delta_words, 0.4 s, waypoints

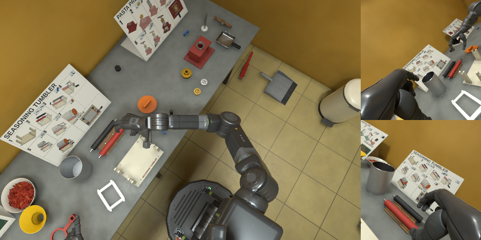R -260 1077 268, -38 92 -10, -90 -34 28, 46, tips 15 15 125, 24 76 126, 6 77 125, -10 40 66, -21 39 60. L -367 983 -139, -17 89 42, 34 46 -82, 72, tips 15 12 123, 15 -105 124, 6 -44 75, -10 -40 66, -21 -39 60. Base. Camera 1225, -1 96 29, 100 1 0

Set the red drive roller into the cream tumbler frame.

R left 71 down 37 near 6 tipnear 11 cw 13 tipright 6 close 8t500504499i500498499m500498500r500500499l500501499 L right 0 tipaway 0 close 1t500500500i500500501m500500500r500500500l501500500 B500500500
